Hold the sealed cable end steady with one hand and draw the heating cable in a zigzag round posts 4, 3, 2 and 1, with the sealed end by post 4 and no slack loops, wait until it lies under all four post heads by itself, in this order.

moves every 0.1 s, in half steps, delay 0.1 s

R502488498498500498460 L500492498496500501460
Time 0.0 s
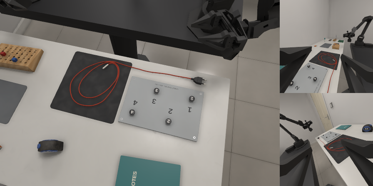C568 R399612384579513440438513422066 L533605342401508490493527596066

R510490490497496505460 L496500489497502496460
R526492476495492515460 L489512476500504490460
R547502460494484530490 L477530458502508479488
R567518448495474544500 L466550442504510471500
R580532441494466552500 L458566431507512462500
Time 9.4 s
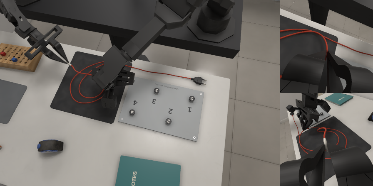C568 R426637337562564454441499419005 L473658340513584552598496483002

R556512485499486504500 L533446520480412512500
R551508488498486502500 L535450522486408513500
R540500488498490500500 L534452526491408514500
L532454528497408517500
R518482490496496499500 L532458528504408518500
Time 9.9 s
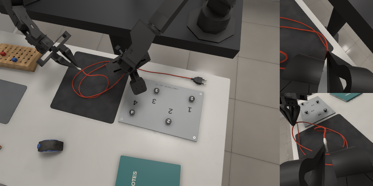C568 R434643335563567460448498415005 L480652346483589542592499540002

L534460528510408520500
L540462525515410522500
L556464517515418522500
L575468507512426518500
L603476494509436513500
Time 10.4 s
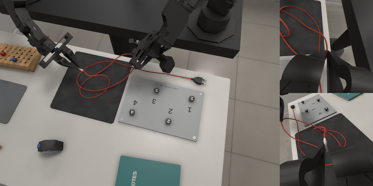C568 R435644335563568461449498414005 L488648353453583528553501585002

L626484485504442509500
L642490478501450506500
L650494476499454504500
L649496472498456500500
L649498472498456500500
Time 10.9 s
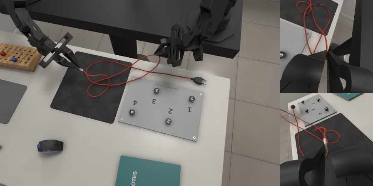C568 R435644335563568461449498414005 L512646351441580511517499598002

L649500470498458498500
L651502468498458498500
L651502460498458498500
L651500451496458499500
L653500449496458501500
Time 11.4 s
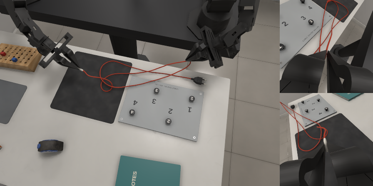C568 R435644335563568461449498414005 L542648344441581494488499599002

L655498447496458503500
L655494447496460503500
L649494452496462503500
L631494460496470503500
L609494466496480501500
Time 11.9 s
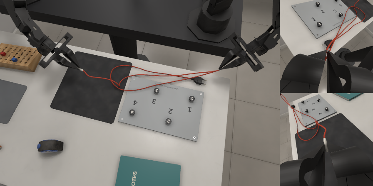C568 R435644335563568461449498414005 L575648335445580476458499591002

L588494472
L577494476496496499500
L569492478
L563492479
L551492482
